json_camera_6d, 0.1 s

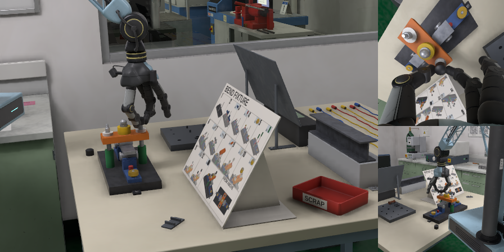R -144 -23 1831, 5 96 28, 54 -26 80, 19, tips 0 -24 175, 30 96 176, 0 19 177, -30 95 176. Base. Camera 642, -4 -96 -27
{"arm": {"position": [-0.144, -0.023, 1.831], "rotation": [-0.838, -0.107, 0.535, 0.543, -0.261, 0.798], "gripper": 0.019, "thumb": [0.000, -0.024, 0.175], "index": [0.030, 0.096, 0.176], "middle": [0.000, 0.019, 0.177], "ring": [-0.030, 0.095, 0.176]}, "base": [0.000, 0.000, 0.000]}

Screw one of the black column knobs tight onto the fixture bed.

{"arm": {"position": [-0.147, -0.025, 1.833], "rotation": [-0.838, -0.110, 0.535, 0.544, -0.257, 0.799], "gripper": 0.020, "thumb": [0.000, -0.024, 0.175], "index": [0.030, 0.097, 0.176], "middle": [0.000, 0.019, 0.177], "ring": [-0.030, 0.095, 0.176]}, "base": [0.000, 0.000, 0.000]}
